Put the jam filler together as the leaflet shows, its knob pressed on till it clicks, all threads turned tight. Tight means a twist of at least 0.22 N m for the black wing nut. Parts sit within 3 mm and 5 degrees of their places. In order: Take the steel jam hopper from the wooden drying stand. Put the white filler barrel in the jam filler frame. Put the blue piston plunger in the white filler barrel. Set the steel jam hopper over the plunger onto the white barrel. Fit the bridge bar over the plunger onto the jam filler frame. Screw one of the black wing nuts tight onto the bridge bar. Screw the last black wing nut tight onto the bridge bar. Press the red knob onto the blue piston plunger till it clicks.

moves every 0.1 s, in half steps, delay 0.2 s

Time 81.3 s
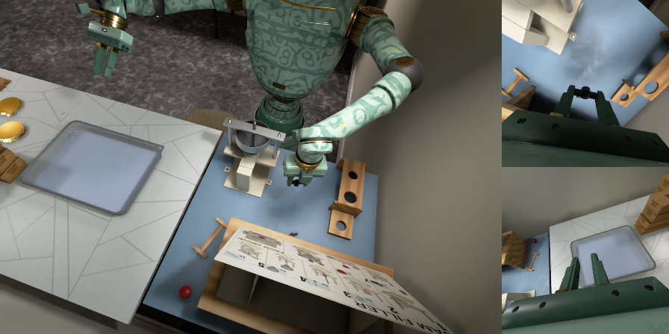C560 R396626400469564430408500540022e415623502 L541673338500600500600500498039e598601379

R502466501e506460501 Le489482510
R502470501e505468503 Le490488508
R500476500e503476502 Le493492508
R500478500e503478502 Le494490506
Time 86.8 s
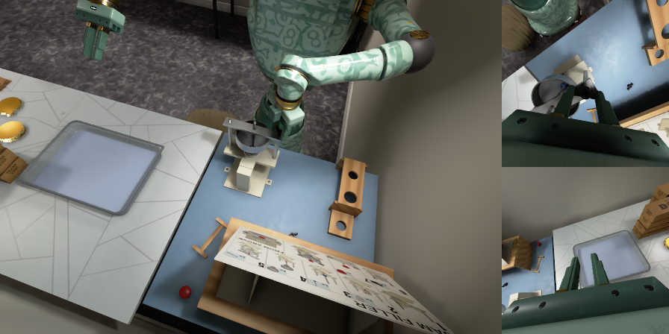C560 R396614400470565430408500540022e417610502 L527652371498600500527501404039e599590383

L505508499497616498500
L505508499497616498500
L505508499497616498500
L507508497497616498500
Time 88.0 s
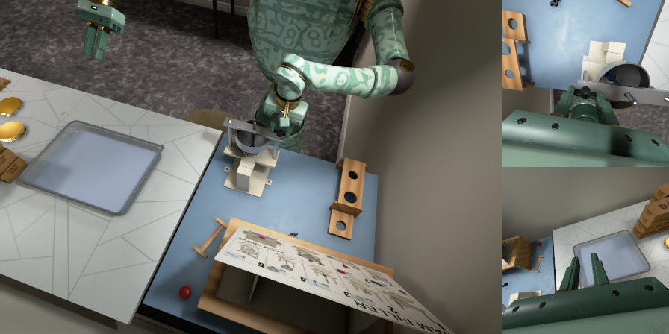C560 R396614400470565430408500540022e417610502 L527652371500600500413500550039e598607383

L499506497498616499500
L498506499500616500500
L498506499500612500500
L498506499500594500500
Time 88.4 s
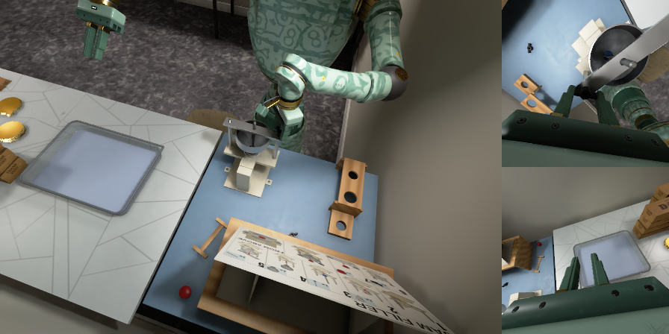C560 R396614400470565430408500540022e417610502 L528652371500600500477500597039e597613384

L497506501500570500500
L497506501500540500500
hold
hold
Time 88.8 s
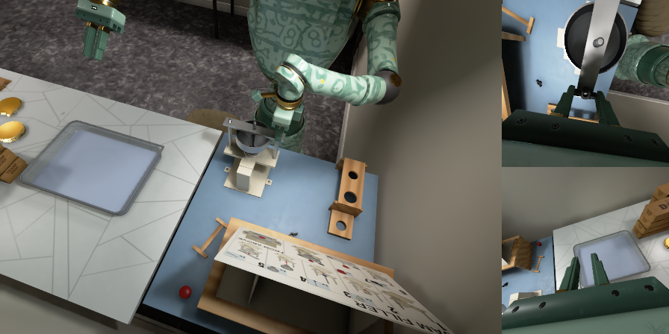C560 R396614400470565430408500540022e417610502 L528652370500600500536501593039e596618385

hold
L499506502500500500513
hold
hold
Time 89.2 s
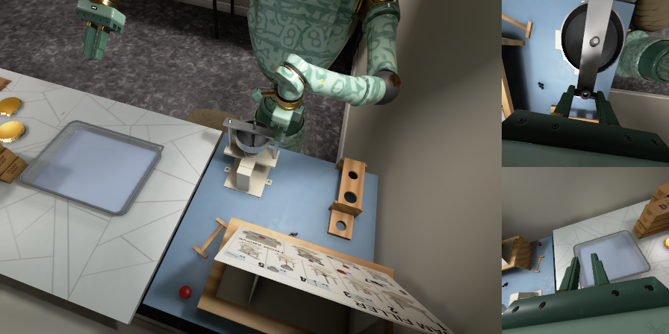C560 R396614400470565430408500540022e417610502 L528652370500600500538501592042e595618386

hold
L502496501499492502500
L500494500499478502500
L500494500500450500500e503488495
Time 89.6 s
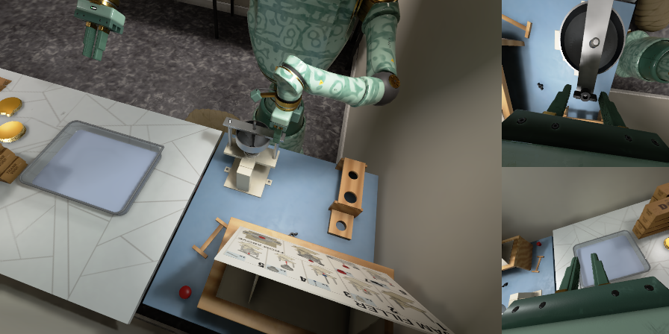C560 R396614400470565430408500540022e417610502 L527653371500600500538501592052e595619386

L503496499500418500500
L502498501500398500500
L502496501500392500500
L502498501500390500500
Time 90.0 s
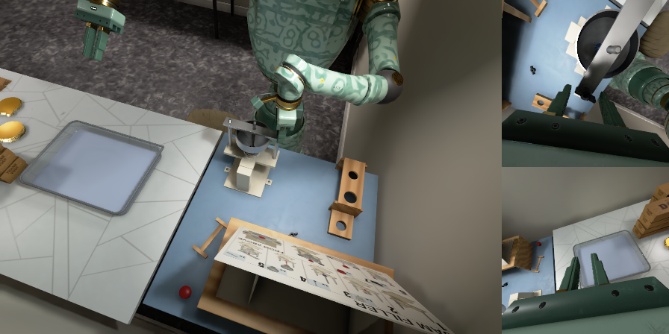C560 R396614400470565430408500540022e417611502 L527652370499600499495501600052e596616385

L501500498499390502500
L500500500499390502500
L502500501500390500500
L502498501500390500500
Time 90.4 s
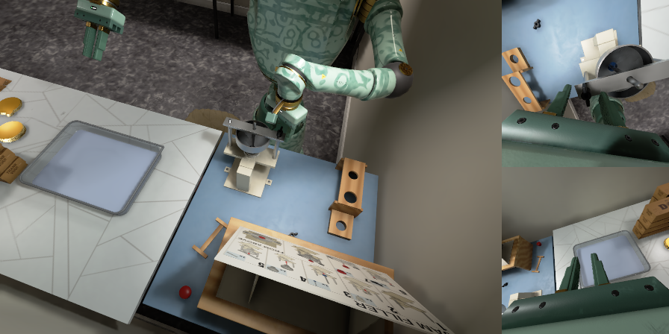C560 R396614400470565430408500540022e417611502 L527652370499600499426500567052e598609383

L500498500499390502500e504478498
L500498500499390502500
L502500501502390501500
L502498501502390501500
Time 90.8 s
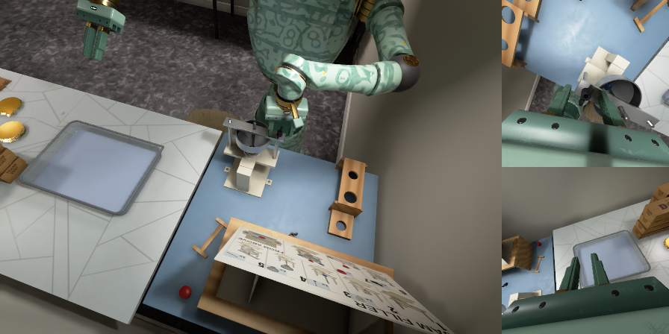C560 R396614400470565430408500540022e417611502 L527652370499600499401499484052e599602382

L502498501500390500500
L500498500500390500500
L499498502499390502500
L499500502499390502500
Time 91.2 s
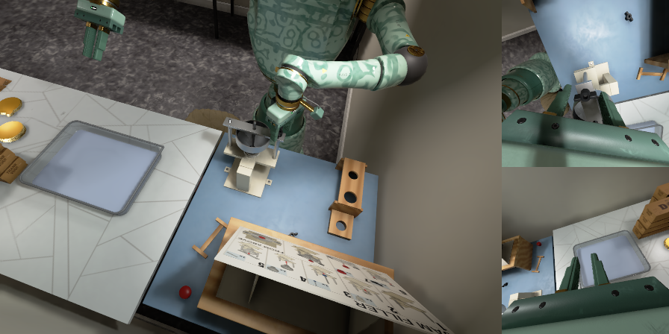C560 R396614400470565430408500540022e417611502 L527652370500600499442499419052e599596382

L502498501500390500500
L503498499500390500500
L502498501500390500500
L502500501501390503500
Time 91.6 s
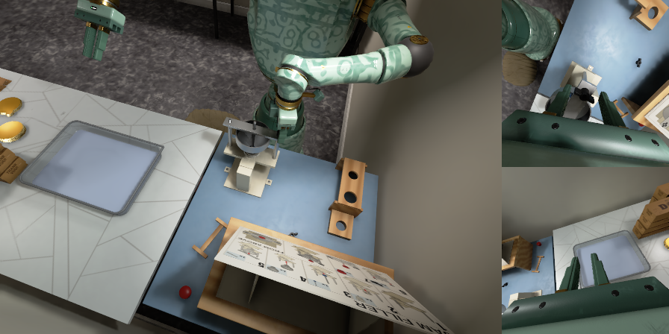C560 R396614400470565430408500540022e417611502 L527652370500600499517499402052e599590383

L500498500501390503500
L502498501500400500500
L500498500500420500500
L500500500500450500500
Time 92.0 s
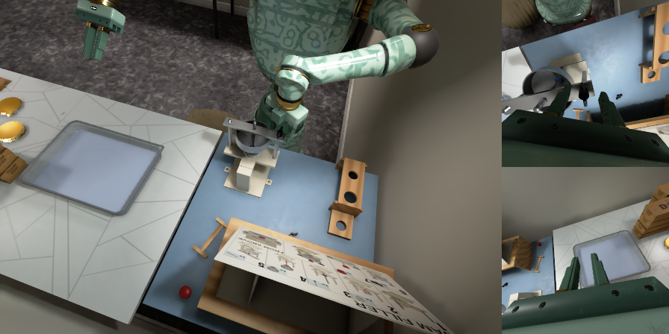C560 R396614400470565430408500540022e417611502 L527652370499600499581500441052e598584384

L502498501500478500500
L502500501500494500500
hold
hold
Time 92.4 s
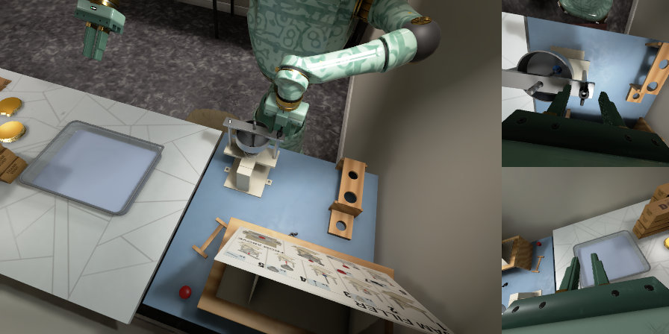C560 R396614400470565430408500540022e417611502 L527652370500600499592500462052e597582384

L502498501500502500460
L502498501500500500460
L502498501500500500460
L503500499498500499480
hold
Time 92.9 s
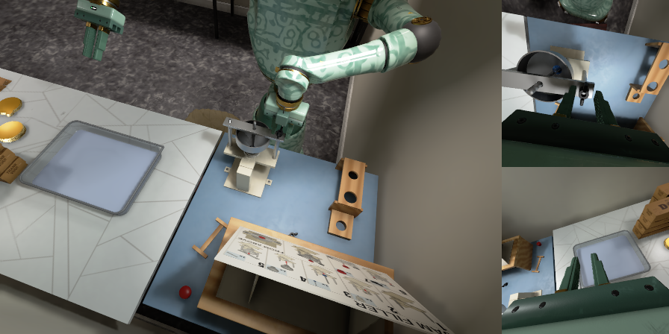C560 R396614400470565430408500540022e417611502 L527652371499600500592501462021e597582384

hold
L504500498500512500500
L505500499500530500500
L505500499500556500500
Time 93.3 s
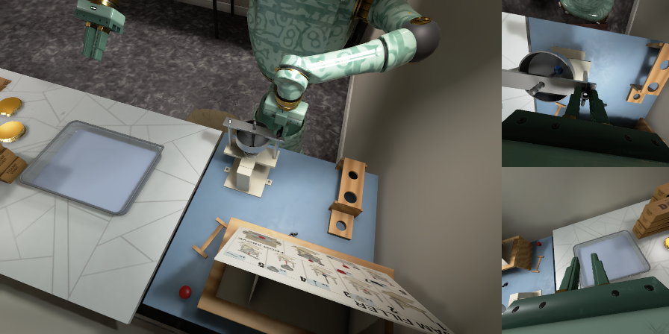C560 R396614400470565430408500540022e417611502 L527652371499600499592500462017e597582384

L505500499500584500500
L505500499498604499500
L505500499499612497500
L505500499499612497500
